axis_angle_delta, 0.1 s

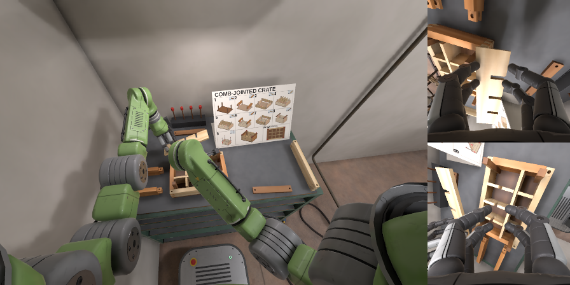R 445 20 179, 39 -7 -92, -88 -32 -35, 22, tips 19 -19 146, 18 19 146, -18 19 147, -18 -19 147. L 599 143 133, -15 -28 -95, 96 20 -21, 48, tips 18 22 144, 18 -42 149, -18 -45 148, -18 14 148. Base. Head -6 54. Camera 107 -7 791, 58 -6 -81, -11 -99 0

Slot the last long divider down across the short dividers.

right position: 1.7 1.1 0.6; rotation: -0.12 -0.85 0.51 9.9; gripper: 2.2; thumb: 0.0 0.0 0.0; index: 0.0 0.0 0.0; middle: 0.0 0.0 0.0; ring: 0.0 0.0 0.0
left position: -1.6 0.7 2.3; rotation: -0.76 0.37 0.53 9.5; gripper: 3.4; thumb: 0.0 0.0 0.0; index: 0.0 2.2 -0.3; middle: 0.0 3.0 -0.5; ring: 0.0 -3.6 -2.2
base: 0.0 0.0 0.0
head: 0.1 0.0
